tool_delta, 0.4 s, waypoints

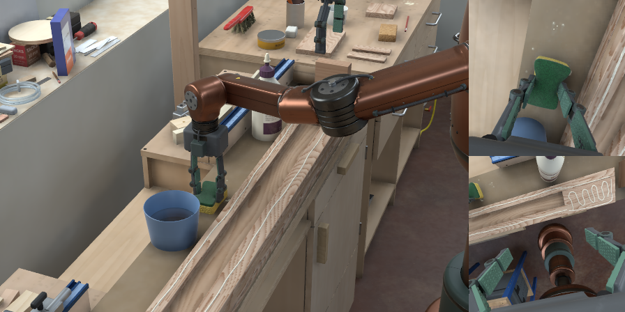R 225 762 1840, 0 100 0, 39 0 92, 138. L -84 1063 1624, 0 100 2, 92 0 -40, 48. Camera 2021, -1 51 86, 100 2 0

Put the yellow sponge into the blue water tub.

R501500500 L571503505500499500499
